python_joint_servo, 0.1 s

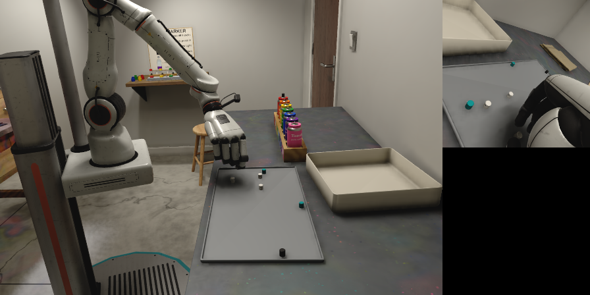R joints 15 2 138 -79 47 107, 441 -239 41, 2 -8 -100, 16 -98 8, 9, tips 24 45 155, 25 89 157, 9 61 105, -15 57 94, -31 56 85. Torso joints 481. Base. Camera 142 -1244 517, 23 90 -36, 96 -27 -6
arm.servo_j([0.270, 0.043, 2.411, -1.383, 0.823, 1.862])
arm.gripper.move(0.009)
arm.move_thumb(0.024, 0.045, 0.155)
arm.move_index(0.025, 0.089, 0.157)
arm.move_middle(0.009, 0.061, 0.105)
arm.move_ring(-0.015, 0.057, 0.094)
arm.move_little(-0.031, 0.056, 0.085)
torso.move(0.481)
base.move(0.000, 0.000, 0.000)

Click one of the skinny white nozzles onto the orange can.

arm.servo_j([0.338, 0.059, 2.446, -1.474, 0.769, 1.938])
arm.move_thumb(0.024, 0.044, 0.154)
arm.move_index(0.025, 0.088, 0.157)
arm.move_middle(0.008, 0.062, 0.105)
arm.move_little(-0.030, 0.056, 0.085)
